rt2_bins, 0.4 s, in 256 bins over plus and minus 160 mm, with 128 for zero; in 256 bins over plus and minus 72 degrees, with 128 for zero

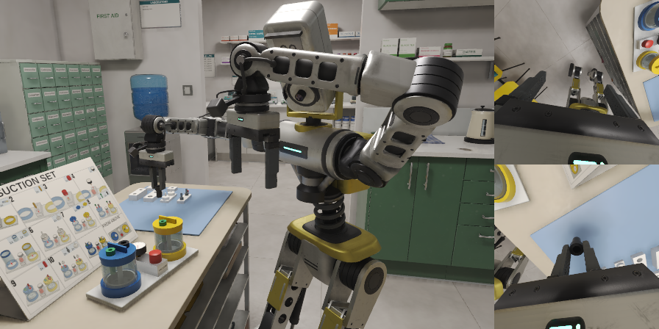R 360 -406 152, 0 0 -100, 51 -86 0, 24. L 360 182 333, 0 0 -100, 0 -100 0, 110. Base. Camera 715 728 520, -51 -82 -25, -85 53 -1

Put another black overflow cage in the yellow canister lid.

0 140 200 142 128 128 128 255 128 128 128 128 128 128 0 128 128 128
